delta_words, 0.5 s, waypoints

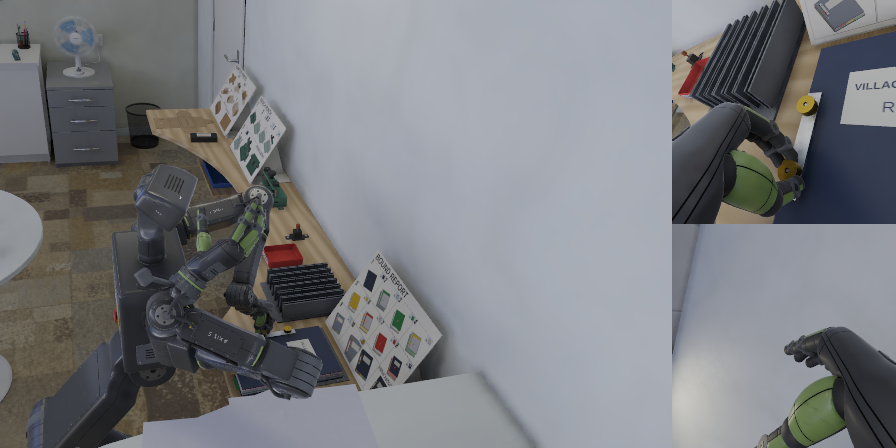R -144 606 1070, 4 -56 83, 90 -34 -27, 96, tips 15 -12 123, 21 106 124, 4 106 125, -13 107 122, -28 104 102. L -89 1268 1513, 1 100 1, -48 1 -88, 15, tips 17 -31 124, 23 -61 125, 6 -62 125, -10 -43 56, -22 -42 51. Base. Camera 2117, 5 50 87, 99 -10 0

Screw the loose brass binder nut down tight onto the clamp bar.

R near 1 tipaway 0 L away 2 cw 23 close 15t496476491i498512496m500511494r500501500l501500500 B500500500
